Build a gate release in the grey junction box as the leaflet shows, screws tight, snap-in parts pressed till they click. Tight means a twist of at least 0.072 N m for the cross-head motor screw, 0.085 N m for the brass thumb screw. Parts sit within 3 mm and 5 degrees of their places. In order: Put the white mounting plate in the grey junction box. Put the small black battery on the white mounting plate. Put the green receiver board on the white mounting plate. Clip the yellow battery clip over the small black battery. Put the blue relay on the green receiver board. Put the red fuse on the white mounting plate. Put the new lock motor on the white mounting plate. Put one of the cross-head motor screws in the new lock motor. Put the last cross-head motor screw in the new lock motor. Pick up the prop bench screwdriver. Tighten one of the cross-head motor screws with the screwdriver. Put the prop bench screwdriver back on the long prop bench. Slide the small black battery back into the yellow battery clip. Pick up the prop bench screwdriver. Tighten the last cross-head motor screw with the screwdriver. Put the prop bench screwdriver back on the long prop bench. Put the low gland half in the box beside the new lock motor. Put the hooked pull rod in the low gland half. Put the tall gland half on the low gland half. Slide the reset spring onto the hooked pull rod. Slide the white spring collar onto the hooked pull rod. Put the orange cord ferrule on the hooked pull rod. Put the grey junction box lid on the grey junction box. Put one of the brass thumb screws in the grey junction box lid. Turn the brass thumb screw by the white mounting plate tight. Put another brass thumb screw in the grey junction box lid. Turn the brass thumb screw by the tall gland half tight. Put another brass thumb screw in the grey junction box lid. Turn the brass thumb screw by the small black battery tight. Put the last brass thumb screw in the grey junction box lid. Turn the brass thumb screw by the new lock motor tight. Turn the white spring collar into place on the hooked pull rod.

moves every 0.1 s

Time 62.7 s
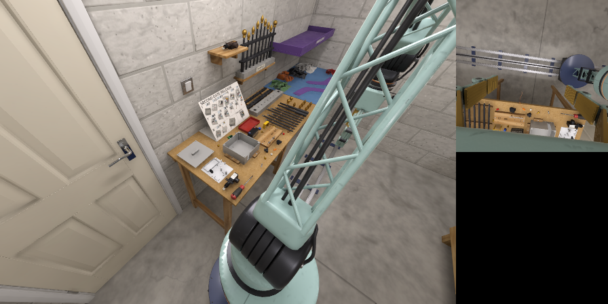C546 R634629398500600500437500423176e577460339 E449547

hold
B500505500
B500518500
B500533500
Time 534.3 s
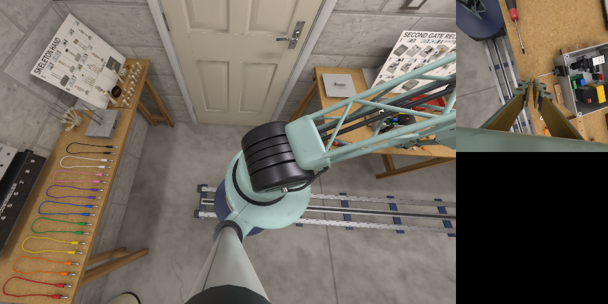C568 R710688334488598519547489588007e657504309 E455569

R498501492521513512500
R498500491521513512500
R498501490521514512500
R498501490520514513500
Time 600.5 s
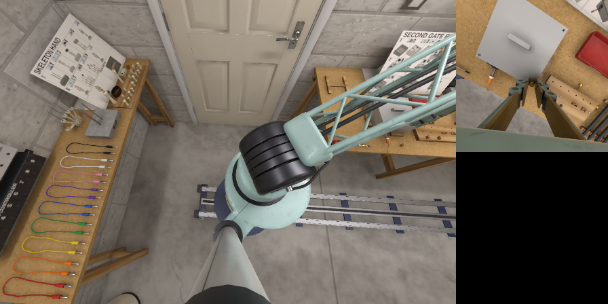C568 R740679360500600500592500540020e658514331 E455569

R500501499500460500500
R500501499500460500500
R500501500500459500500
R501501500499459500500
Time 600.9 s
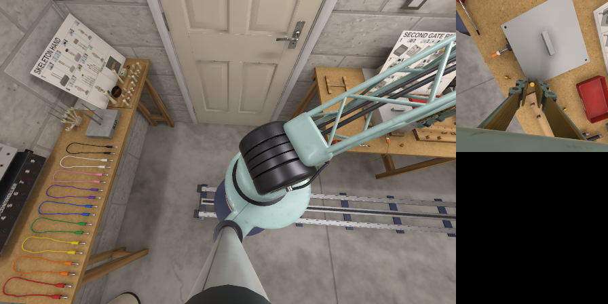C568 R740679360500600500551500586020e658514330 E455569

R501501500499459500500
R500501501500460500500
R499501500500460500500
R499501500500459500500
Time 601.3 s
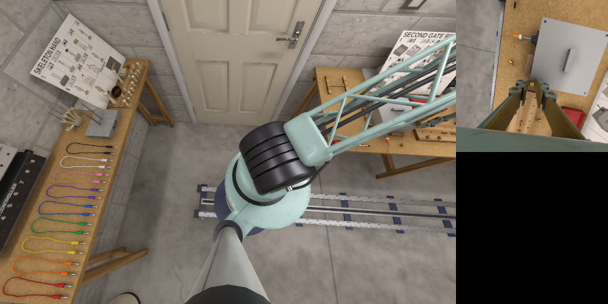C568 R740679360500600500491500600020e658514331 E455569

R500501500500459500500
R500501500500460500500
R500501500500459500500
R500501500500459500500
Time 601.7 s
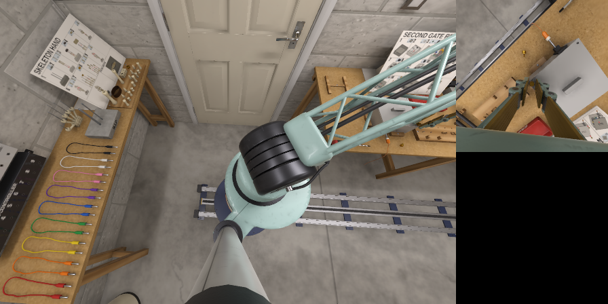C568 R740679360500600500440500580020e658514331 E455569

R500501500500460500500
R500501500500460500500
R500501500500459500500
R500501500500459500500
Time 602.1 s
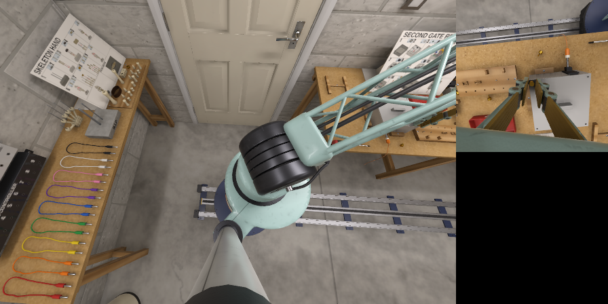C568 R740679360500600500405500530020e658514331 E455569

R500501499500459499500
R501501499500460499500
R501501499500460500500
R500501500500459500500
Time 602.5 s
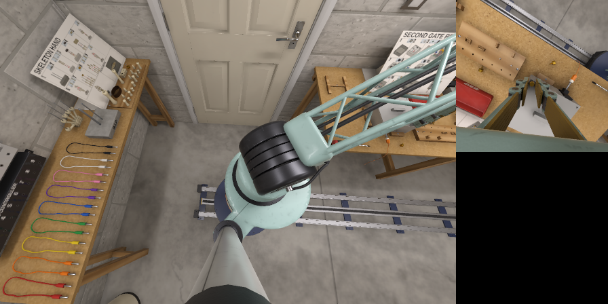C568 R740679360500600500408500461020e658514330 E455569

R500501500500459500500
R500501501500460500500
R500501501500460500500
R499501500500459500500
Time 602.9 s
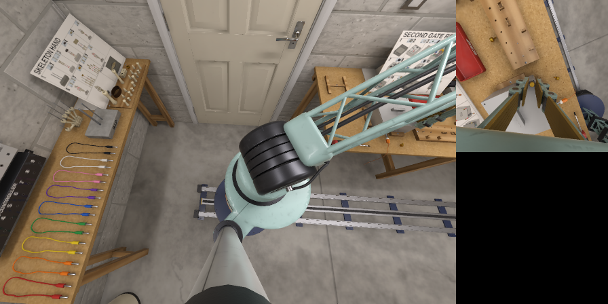C568 R740679360500600500449500414020e658514331 E455569

R500501500500459500500
R500501500500460500500
R500501500500461500500
R499501500500473500500
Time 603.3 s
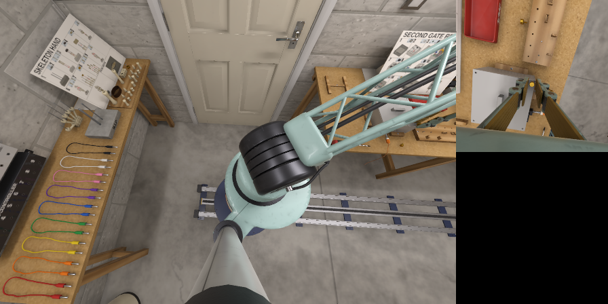C568 R740679360500600500508500400020e658514330 E455569

R500501500500490500480
hold
hold
R500500500
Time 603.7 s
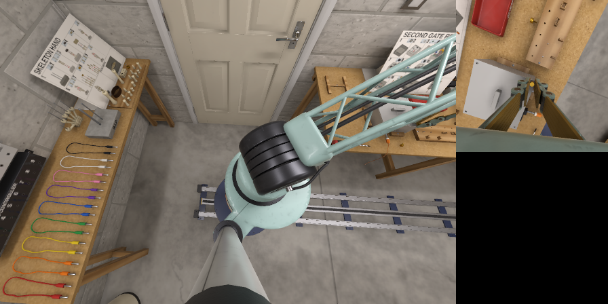C568 R740679360500600500517500402013e658514330 E455569

R500500500500501500500
R500500500500514500500
R500500500500531500500
R500500500500539500500
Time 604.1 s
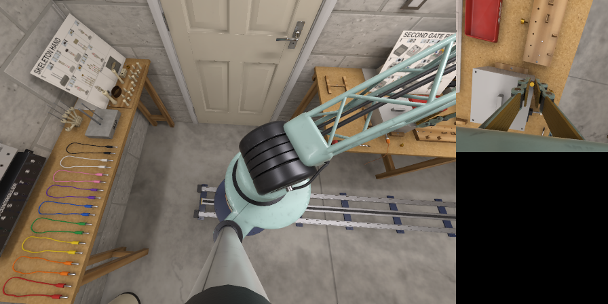C568 R740679360500600500494500400012e658514330 E455569

R500500500500541500500
R500500500500541500500
R500500500500540500500
R500500500500540500500
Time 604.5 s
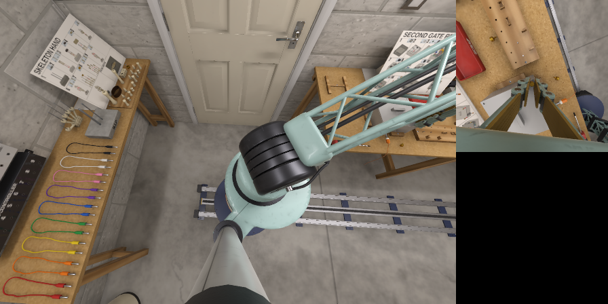C568 R740679360500600500437500423012e658514331 E455569

R500500500500541500500
R500500500500541500500
R500500500500540500500
R500500500500541500500
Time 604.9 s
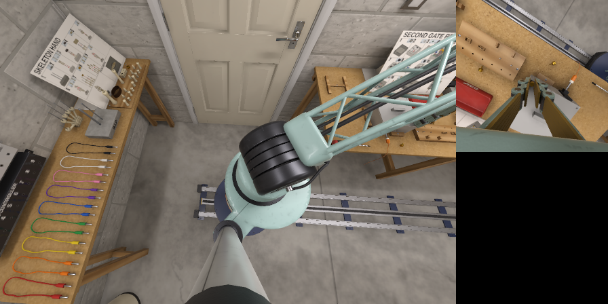C568 R740679360500600500403500475012e658514331 E455569

R500500500500541500500
R500500500500540500500
R500500500500540500500
R500500500500541500500
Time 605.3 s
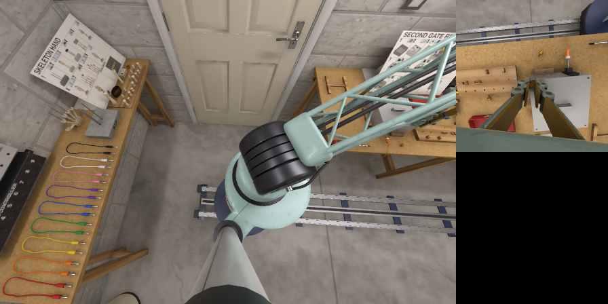C568 R740679360500600500407500536012e658514331 E455569

R500500500500541500500
R501500500500541499500
R501500500500540499500
R501500501500540500500
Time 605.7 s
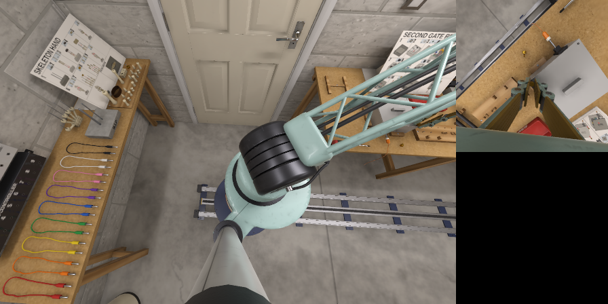C568 R740679360500600500446500584012e658514330 E455569

R500500501500541500500
R500500500500541500500
R500500500500541500500
R500500500500541500500
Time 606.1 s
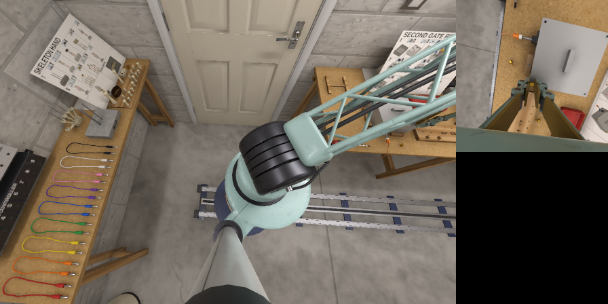C568 R740679360500600500506500600012e658514331 E455569

R500500500500540500500
R500500500500540500500
R500500500500541500500
R500500500500541500500
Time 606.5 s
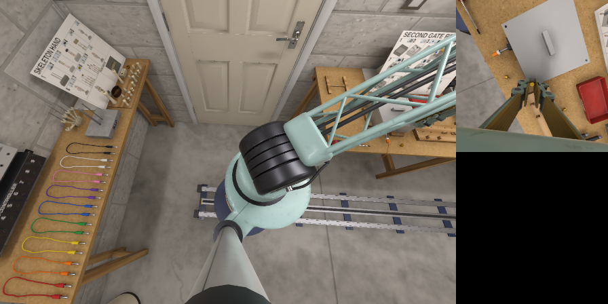C568 R740679360500600500563500577012e658514331 E455569

R500500500500540500500
R500500500500540500500
R500500500500541500500
R500500500500541500500
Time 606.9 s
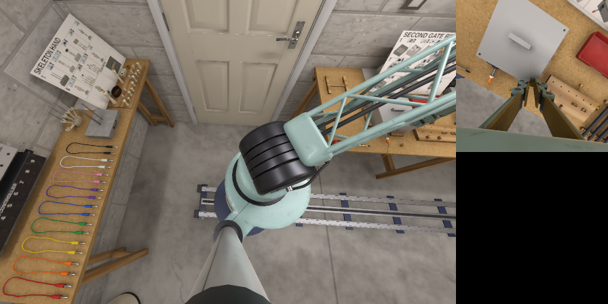C568 R740679360500600500594500533012e658514331 E455569

R500500500500541500500
R500500500500541500500
R500500500500541500500
R500500500500540500500
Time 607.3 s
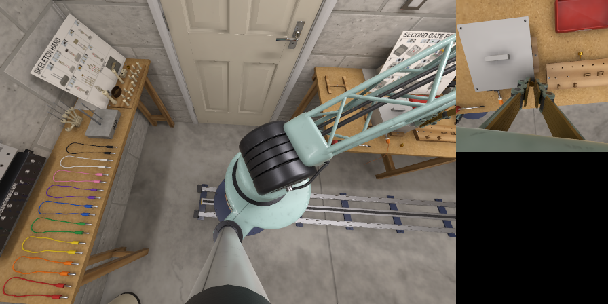C568 R740679360500600500593500463012e658514331 E455569

R500500500500540500500
R500500500500540500500
R500500500500538500500
R500500500500523500500
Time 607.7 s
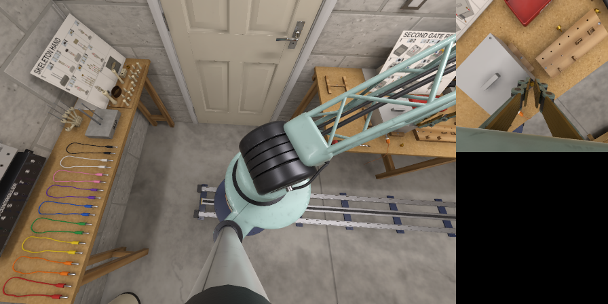C568 R740679360500600500556500417012e658514330 E455569

R500500500500508500500
hold
hold
R500500500499499500510
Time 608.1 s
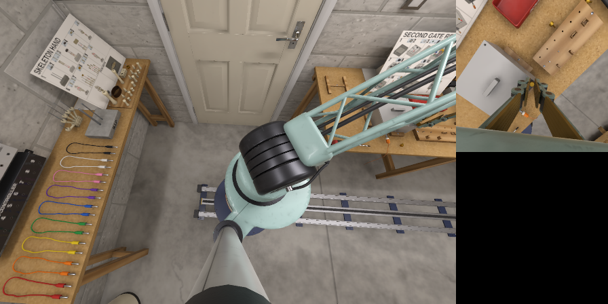C568 R740679360500600500550500413012e658514330 E455569

R500500500499499500508
R500500500500500500500
hold
R500501501500497500500
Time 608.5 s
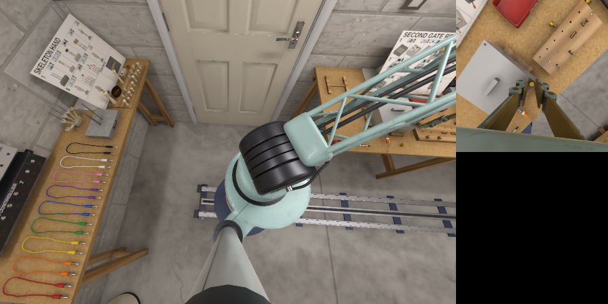C568 R740679360500600500550500413020e658514330 E455569

R500501501500483500500
R500501500500467500500
R500501500500460500500
R500501500500459500500
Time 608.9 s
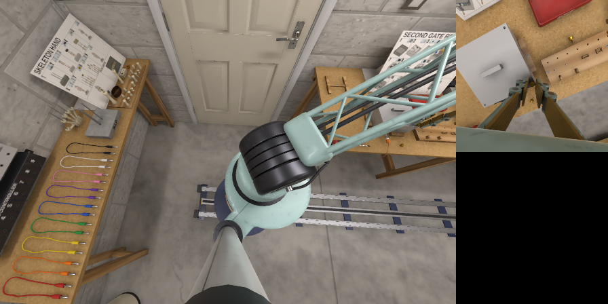C568 R740679360500600500585500447020e658514331 E455569

R500501500500459500500
R500501499500460500500
R500501499500460500500
R499501499500459499500
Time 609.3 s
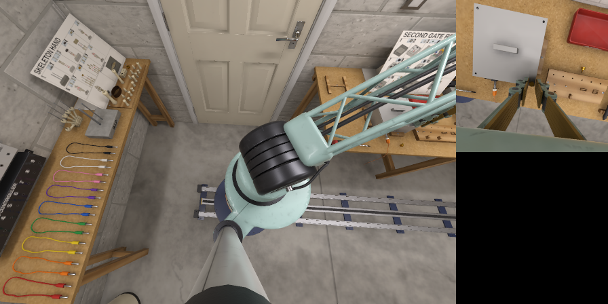C568 R740679360500600500600500499020e658514331 E455569

R500501500500459499500
R500501500500460500500
R500501500500460500500
R500501500500460500500
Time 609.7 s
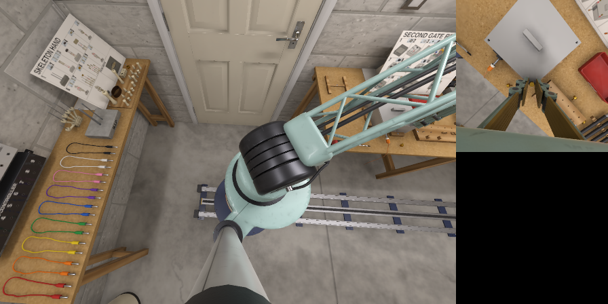C568 R740679360500600500577500564020e658514331 E455569

R501501500500459500500
R501501500500459500500
R500501499500460500500
R500501500500460500500
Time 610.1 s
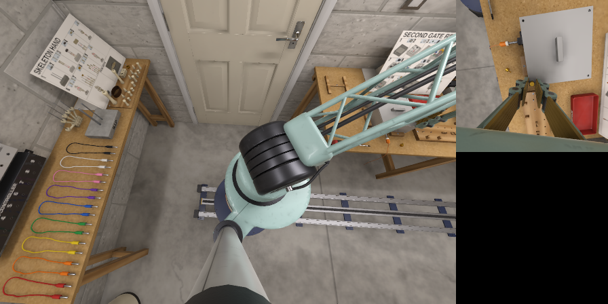C568 R740679360500600500525500597020e658514330 E455569

R500501500500459500500
R500501500500460499500
R499501500500460499500
R499501500499459500500
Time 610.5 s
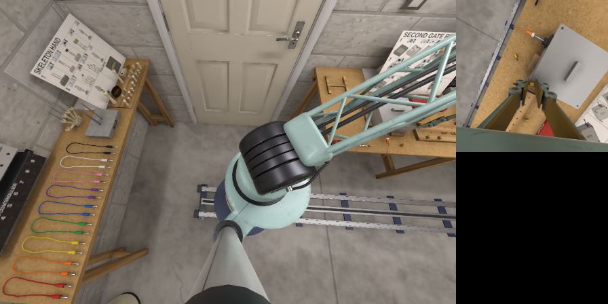C568 R740679360500600500471500596020e658514330 E455569

R500501500499459500500
R500501500500460500500
R500501500500460500500
R500501500500460500500
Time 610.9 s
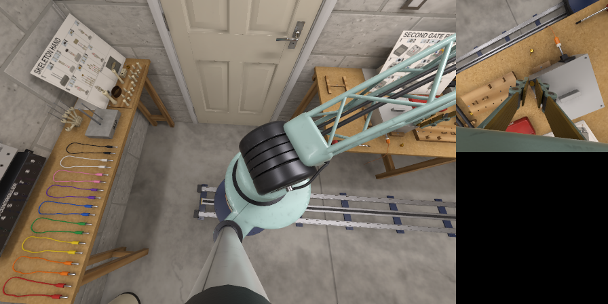C568 R740679360500600500416500554020e658514331 E455569

R500501500500460500500
R500501499500460500500
R500501500500459500500
R500501500500459500500
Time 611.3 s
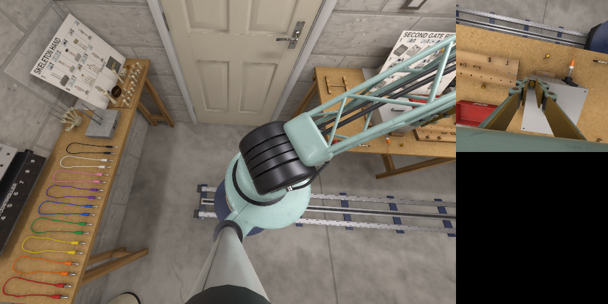C568 R740679360499600500400499494020e658514331 E455569

R501501500500460499500
R501501500500460499500
R500501499500460500500
R500501500500460500500
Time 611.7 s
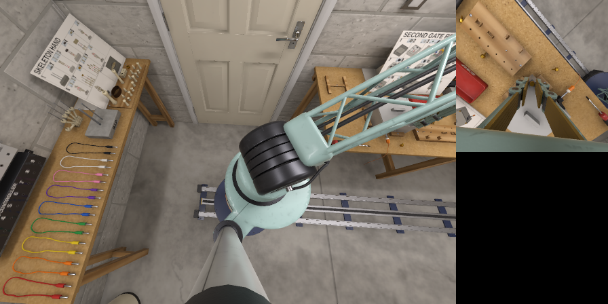C568 R740679360500600500422500437020e658514331 E455569

R500501500500459500500
R499501500500459500500
R500501500500459500500
R500501500500460500500
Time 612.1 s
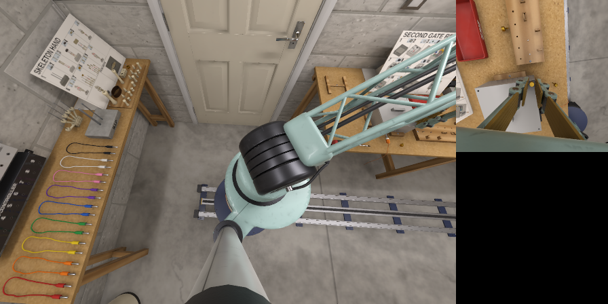C568 R740679360500600500474500403020e658514330 E455569

R500501501500460500500
R499501500500465500500
R499501500500480500500
R500501500500494500480
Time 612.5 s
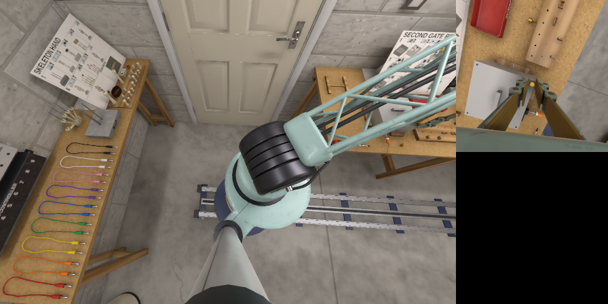C568 R740679360500600500515500401020e658514330 E455569

hold
hold
hold
hold
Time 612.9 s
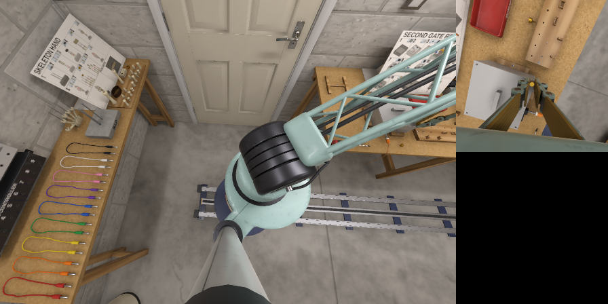C568 R740679360500600500515500401012e658514330 E455569

hold
R500500500500506500500
R500500500500521500500
R500500500500534500500
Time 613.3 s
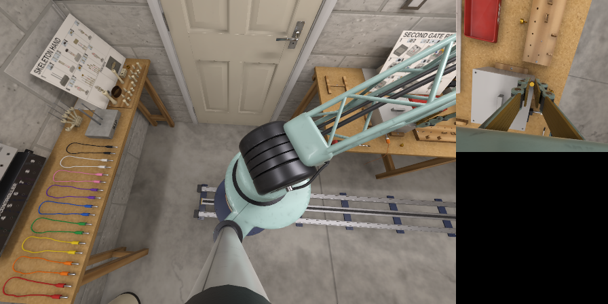C568 R740679360500600500493500400012e658514330 E455569

R500500500500539500500
R500500500500539500500
R500500500500539500500
R500501500500540500500
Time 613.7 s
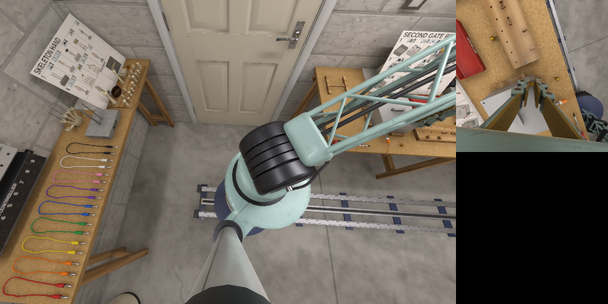C568 R740679360500600500437500422012e658514330 E455569

R500500500500540500500
R500500500500539500500
R500500500500539500500
R500501500500540500500
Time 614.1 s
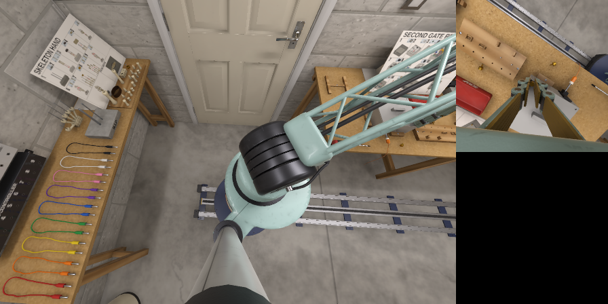C568 R740679360500600500404500472012e658514331 E455569

R500501500500540500500
R500501500500540500500
R500501500500540500500
R500501500500540500500
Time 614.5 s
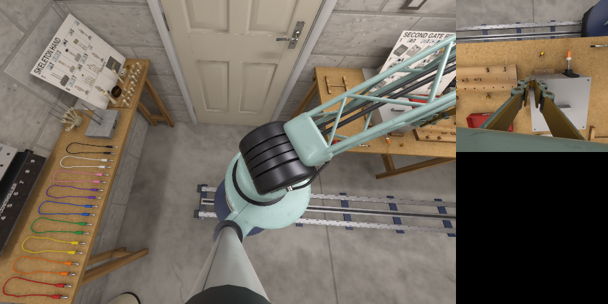C568 R740679360500600500405500532012e658514331 E455569

R500501500500540500500
R500501501500540500500
R501501501500540500500
R501501500500540500500
